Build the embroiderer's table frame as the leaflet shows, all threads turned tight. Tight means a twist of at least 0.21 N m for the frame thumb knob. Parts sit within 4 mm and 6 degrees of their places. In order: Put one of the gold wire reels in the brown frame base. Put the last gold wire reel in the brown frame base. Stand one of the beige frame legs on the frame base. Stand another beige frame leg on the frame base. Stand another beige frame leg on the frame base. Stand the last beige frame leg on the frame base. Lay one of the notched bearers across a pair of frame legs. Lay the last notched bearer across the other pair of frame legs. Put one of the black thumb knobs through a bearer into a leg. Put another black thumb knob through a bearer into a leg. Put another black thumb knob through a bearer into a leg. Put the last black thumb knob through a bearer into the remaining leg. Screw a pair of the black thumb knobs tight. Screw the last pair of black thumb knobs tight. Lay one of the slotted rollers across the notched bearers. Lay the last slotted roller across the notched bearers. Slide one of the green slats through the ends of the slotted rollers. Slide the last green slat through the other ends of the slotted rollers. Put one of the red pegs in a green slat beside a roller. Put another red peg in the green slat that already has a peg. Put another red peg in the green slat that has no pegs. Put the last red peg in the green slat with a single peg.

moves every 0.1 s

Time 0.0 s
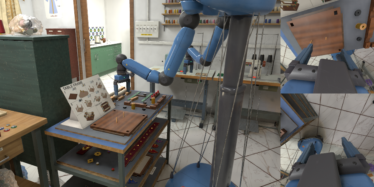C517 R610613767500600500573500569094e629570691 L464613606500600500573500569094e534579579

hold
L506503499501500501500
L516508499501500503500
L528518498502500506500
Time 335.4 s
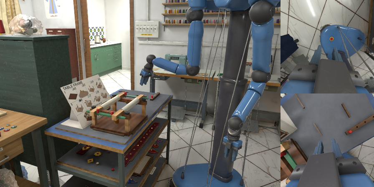C517 R500617679474592528572499569030e587576630 L630692532500600500440500580038e671572561

R527523541495513498506
R530527545494517497500
R531529545495518496503
R527529539496516496500
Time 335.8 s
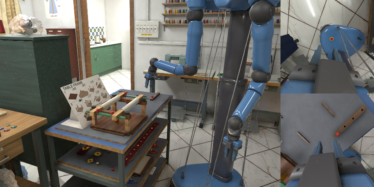C517 R513629699484595525587501550037e583576632 L630692532500600500440500580038e671572561

R521528530497514497500
R513522518499509498500
R506515508500504499500
R502508502
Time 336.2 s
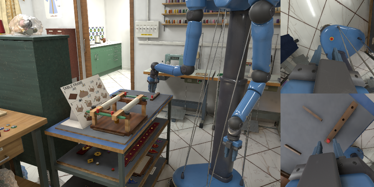C517 R520639708490597524593500537037e580576636 L630692532500600500440500580038e671572561

hold
R500500500
hold
hold
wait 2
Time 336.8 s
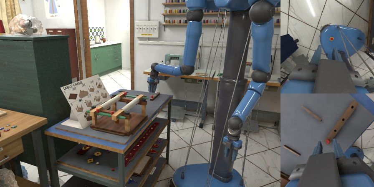C517 R520640709490597524593500537037e580576636 L630692532500600500440500580038e671572561

R501508500
R501517500
R500520500
R500520500
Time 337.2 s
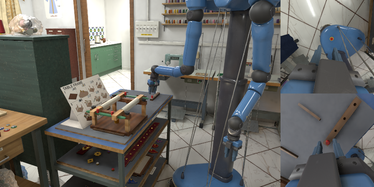C517 R520646708490597524593500537037e579576637 L630692532500600500440500580038e671572561

R500517500
R500512500
R500506500
hold
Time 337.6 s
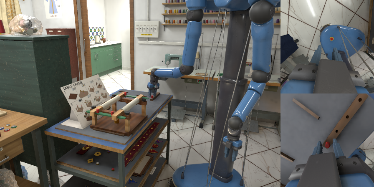C517 R520652708490597524593500537037e579575638 L630692532500600500440500580038e671572561

hold
R500499500500500500463
hold
R500500500
hold
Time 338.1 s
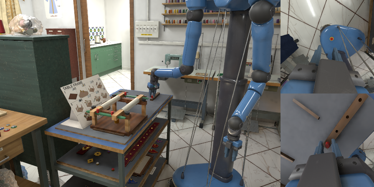C517 R520652708490597524593500537022e579575638 L630692532500600500440500580038e671572561

hold
hold
hold
hold
R500488500
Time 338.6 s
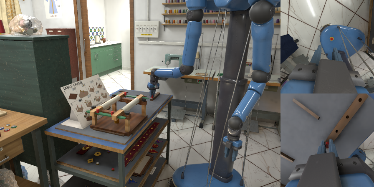C517 R520652708490597524593500537015e579575638 L630692532500600500440500580038e671572561

R500476498
R497471490499498500500
R492469480499494499500
R486469466499490499500
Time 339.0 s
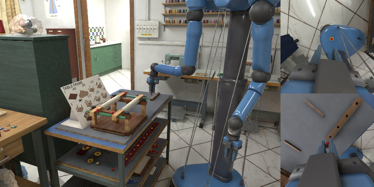C517 R518638702489597523590500543015e581576635 L630692532500600500440500580038e671572561

R481469455499487500500
R479470450499486500500
R479471448499485500500
R478472446499484500500
